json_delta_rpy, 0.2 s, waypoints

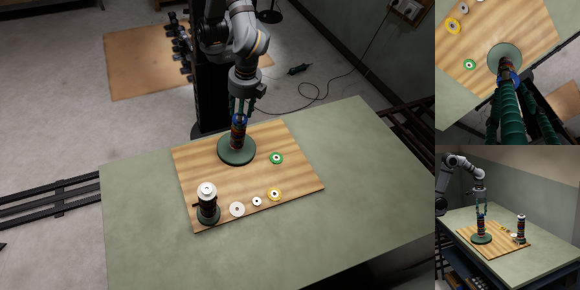R 493 -103 235, 0 0 -100, 5 -100 0, 56. Base. Camera 1012 -372 914, -53 19 -83, 33 94 0

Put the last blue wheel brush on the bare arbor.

{"arm": {"position": {"x": 0.0, "y": 0.0, "z": -6.0}, "rotation": {"roll": 0.0, "pitch": 0.0, "yaw": -0.5}, "grip": 0.52}, "base": {"forward": 0.0, "left": -0.3, "turn_left": 0.0}}
